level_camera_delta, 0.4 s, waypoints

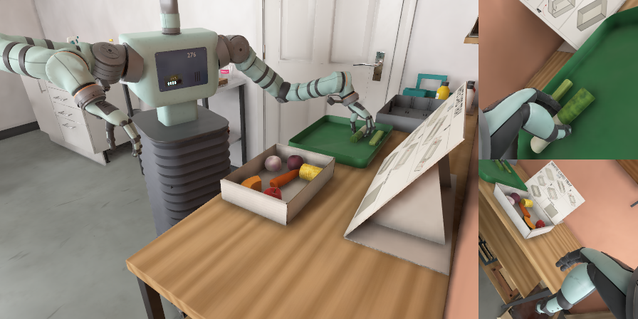R -278 276 626, 0 100 0, 89 0 -46, 65, tips 13 0 105, 18 77 106, 4 78 105. L 430 436 1038, 0 100 0, -79 0 61, 25, tips 13 -25 105, 18 -60 105, 4 -65 105. Base. Camera 1315, -2 45 89, 100 4 0

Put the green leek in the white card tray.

R500500500500500500501t500500500i500500500m499500501 L500496500500500500480t501489496i500509498m500504499 B500500500
